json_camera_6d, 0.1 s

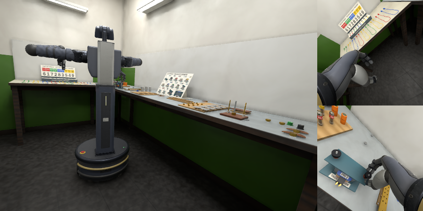R -511 -346 2030, -8 98 20, 66 -11 75, 23, tips 14 27 125, 24 67 125, 6 65 124, -10 42 56, -22 42 51. L -1058 -411 1622, -8 98 19, 54 21 -82, 42, tips 15 -18 125, 24 -75 125, 6 -76 125, -10 -40 66, -21 -39 59. Base. Camera 1025, 8 -98 -19
{"right": {"position": [-0.511, -0.346, 2.030], "rotation": [-0.750, -0.190, 0.634, 0.657, -0.105, 0.746], "gripper": 0.023, "thumb": [0.014, 0.027, 0.125], "index": [0.024, 0.067, 0.125], "middle": [0.006, 0.065, 0.124], "ring": [-0.010, 0.042, 0.056], "little": [-0.022, 0.042, 0.051]}, "left": {"position": [-1.058, -0.411, 1.622], "rotation": [0.837, -0.038, 0.545, 0.540, 0.206, -0.816], "gripper": 0.042, "thumb": [0.015, -0.018, 0.125], "index": [0.024, -0.075, 0.125], "middle": [0.006, -0.076, 0.125], "ring": [-0.010, -0.040, 0.066], "little": [-0.021, -0.039, 0.059]}, "base": [0.000, 0.000, 0.000]}

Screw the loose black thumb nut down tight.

{"right": {"position": [-0.511, -0.346, 2.031], "rotation": [-0.750, -0.189, 0.633, 0.657, -0.108, 0.746], "gripper": 0.025, "thumb": [0.015, 0.026, 0.125], "index": [0.024, 0.066, 0.125], "middle": [0.006, 0.065, 0.124], "ring": [-0.010, 0.042, 0.056], "little": [-0.022, 0.042, 0.051]}, "left": {"position": [-1.059, -0.410, 1.623], "rotation": [0.837, -0.038, 0.545, 0.541, 0.205, -0.816], "gripper": 0.042, "thumb": [0.016, -0.018, 0.125], "index": [0.024, -0.075, 0.125], "middle": [0.006, -0.076, 0.125], "ring": [-0.010, -0.040, 0.066], "little": [-0.021, -0.039, 0.060]}, "base": [0.000, 0.000, 0.000]}
